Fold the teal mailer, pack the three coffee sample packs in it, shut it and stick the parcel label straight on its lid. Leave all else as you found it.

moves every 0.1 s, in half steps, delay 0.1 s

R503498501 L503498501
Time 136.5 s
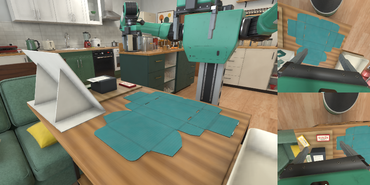C520 R489515485501600500580500440110e475474576 L547502388500600500579500439110e640459378

B504500496
B514501485
B527501472
B538501461
B545500454
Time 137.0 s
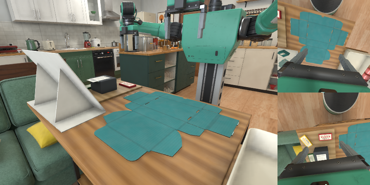C520 R483515487500600500576500435110e474474578 L535501387500600500575500434110e630459373

B546500452
B543500454
B536501461
B526501473
B512500487
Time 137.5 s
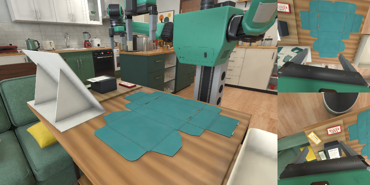C520 R464515493501600500565499424110e471474586 L499502387501600500563500423110e590459357

hold
hold
hold
hold
hold
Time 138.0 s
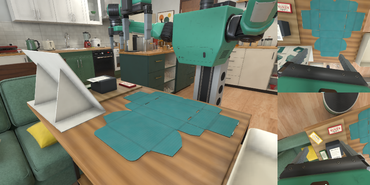C520 R464515495501600500564500423110e471474587 L498501387500600500563500422110e585459356

hold
hold
R514510463497498503460 L499512483500484504460
R520526425493498508460 L490530465500468509460
R524534403493498510460 L486544451502462508460
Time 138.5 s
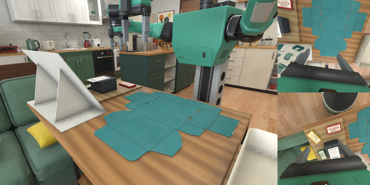C520 R466518487498600498564499423078e468473581 L496505384497600500571502430073e586461354

R527534400493496510460e464480417 L486544449502462508460
R527536400491496509460e468482411 L486542451500464509460
R527534402489498509460 L486542451498464510466
R527534402491498509500 L486542451500462509500
R527536400491496509500 L485542452501462511500e503520492
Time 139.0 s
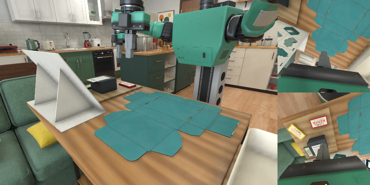C520 R472527462491599491566500425000e461469562 L492516371491600498589508456000e588466351

R526536398491496509500 L486544449501464511500
R527536400491498509500 L486542449500464509500
R527536400491498509500e494504395 L486542449500462509500
R525534401492496510500 L485542452500462509500
R527534400490496511500 L485542452498464510500
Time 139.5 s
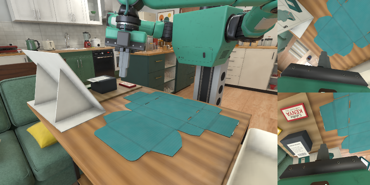C520 R480538432483597483569500427000e457469528 L486529356483598494598516493000e589473349

R527536400489498509500 L484544455498464510500
R525536401491498509500 L481544458500462509500e485522505
R525534401491496509500 L478548462500464509500e479524507
R525536401491496509500 L475548465499464512500e477528508
R524536403491498509500 L473550470498464510500e473534513
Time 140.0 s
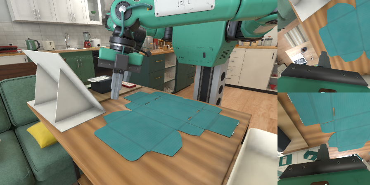C520 R487549405476594475571499429000e462475501 L480543344479597487593524527000e586480350

R524534403492498510500 L469552477500462509500e464534519
R525534401490496511500 L467554482500462509500e460532523
R525534401489496509500 L466550489498464510500
R525534405491498509500 L467548495498464510500
R521530416491498509500 L471540500500462509500
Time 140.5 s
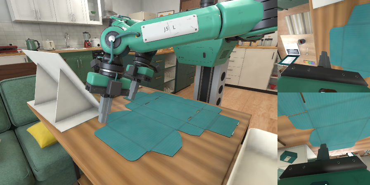C520 R493558381470590468572500431000e470481482 L472556339477595479578531555000e579486354

R517524431491496509500 L477532502500466509500
R509512463494498507500 L486514504499480507500
R502500490 L497502503499492503500
R498496501498500501500 L502496504
hold
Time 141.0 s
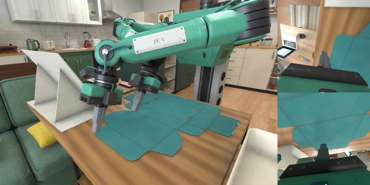C520 R497562368466587464573501432000e478486470 L468562339477594475563534569000e573491358

hold
hold
R500496504 L502496504
L503496505
hold
R499498503
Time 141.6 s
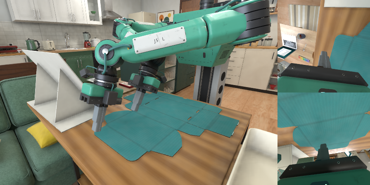C520 R496562369466587463573500432000e478486470 L468562339477594475564534569000e573491358

hold
hold
R503520501 L499522503
R503540501 L495546504
R503546501 L495552504e483530516
R503538501 L497542503e481522515
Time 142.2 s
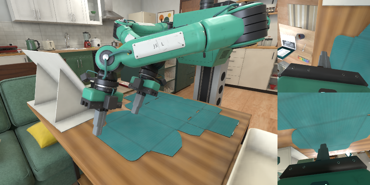C520 R496567368466587464573500432000e478489470 L468567340477594475564534569000e572494359

R503534503 L500534504
R502534504 L502528504
R501520502 L501518502
R501518502
hold
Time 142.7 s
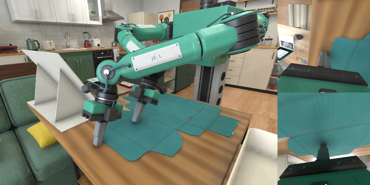C520 R497574368465586463573500432000e479494469 L467575340477594474563535569000e570498361

hold
R501516502 L506508508
R501514502 L513504514
L518502520
L519502522
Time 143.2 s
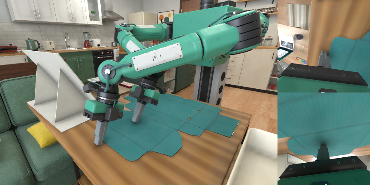C520 R497574368465586463573500432000e479494469 L468575341477594474563535569000e571498360

L514496516
L509490511
L508482512
L509476514503500497500
L511472515507500492500
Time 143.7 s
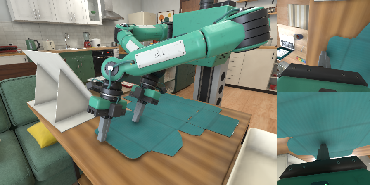C520 R497574368466586463573500432000e479493469 L470572343476594474563535569000e574495357

L513470518514500487500
L518466525518500483500
L523466531521500479500
L534470540527500477500e484490509
L540482548528500474500e489494509
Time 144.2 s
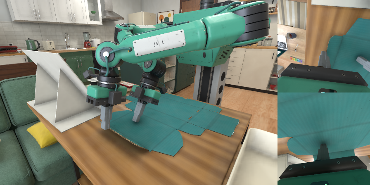C520 R497574369466586463573500432000e479494469 L475563348490599489567515573000e572491358

Re502508499 L547502555521500479500
L547522555514500487500
L533530538
L513530514
L501502482
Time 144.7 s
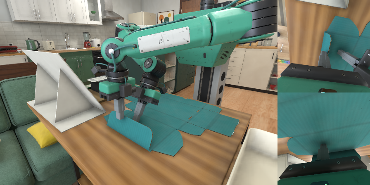C520 R497574369466586463573500432000e480493469 L483564357500600499568501574000e575491356

L502480457502502499500
L514470441496514500500
L528470436488530499500
L546478442484542499500
L555488448481550498500e556478468
